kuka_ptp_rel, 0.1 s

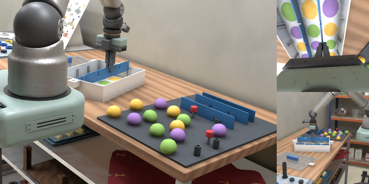R joints -43 48 -14 91 15 43 3, 519 311 83, -1 -1 -100, 32 -95 0, 3. Torso joints 589. Base. Camera -456 -892 499, 65 69 -31, 74 -66 8

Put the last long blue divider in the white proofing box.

PTP_REL {A1 0.02, A2 0.33, A3 0.15, A4 0.51, A5 0.12, A6 -1.19, A7 -0.08}
GRIP(0.2)
